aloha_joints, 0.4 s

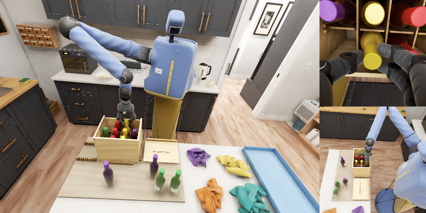R joints 119 31 -124 132 -62 6 -105, 565 -133 268, 1 -2 -100, 35 -94 2, 16, tips 0 -24 176, 15 15 178, -15 15 177. Torso joints 858. Base. Camera 1250 305 1016, -77 -22 -59, -34 94 9
[2.070, 0.537, -2.169, 2.296, -1.080, 0.106, -1.840, 0.11, 0.000, -0.024, 0.176, 0.015, 0.015, 0.178, -0.015, 0.015, 0.177, 0.858, 0.000, 0.000, 0.000]

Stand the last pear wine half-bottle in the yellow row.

[2.033, 0.531, -2.184, 2.291, -1.068, 0.057, -1.843, 0.01, 0.000, 0.005, 0.163, 0.015, -0.012, 0.164, -0.015, -0.007, 0.167, 0.857, 0.000, 0.000, 0.000]
